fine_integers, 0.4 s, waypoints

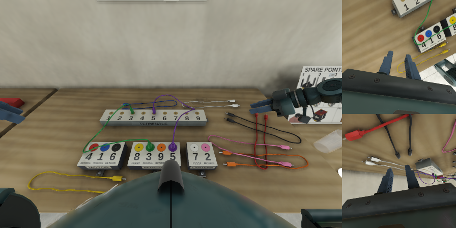R 482 -368 87, 38 61 -70, -86 50 -3, 30. L 322 419 211, 25 -22 -94, -66 -75 0, 30. Base. Head 0 46. Camera 110 0 432, 70 0 -72, 0 -100 0
48214,-36822,8653,-12056,20702,4678,2952,32238,41932,21094,27936,-10581,4732,2952,0,0,0,-1,7980

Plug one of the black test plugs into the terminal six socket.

48331,-36798,7310,-11627,21011,4897,2952,32246,41929,21109,27936,-10580,4731,2952,-7,8,0,22,7969
